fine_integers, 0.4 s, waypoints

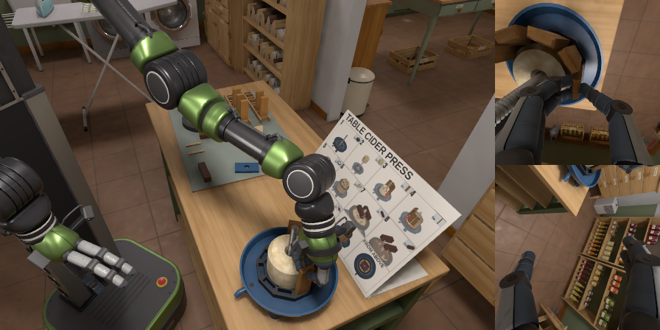R 458 -170 220, 76 10 -64, 63 9 77, 126, tips 0 -75 146, 12 74 147, -12 74 147. L 760 70 153, -6 6 -100, 79 -61 -9, 5, tips 0 9 144, 12 -13 146, -12 -13 146. Base. Camera 818 -306 773, -36 65 -67, 87 49 1
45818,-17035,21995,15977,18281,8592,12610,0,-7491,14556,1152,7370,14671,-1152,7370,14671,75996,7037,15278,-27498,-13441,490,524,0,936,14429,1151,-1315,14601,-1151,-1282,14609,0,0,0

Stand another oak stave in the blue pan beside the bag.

45810,-17034,22002,15970,18280,8591,12610,0,-7483,14560,1151,7361,14675,-1151,7361,14675,75961,7079,15006,-27498,-13451,466,0,0,-1801,12891,1151,1454,13105,-1151,1384,13124,7,-16,-4
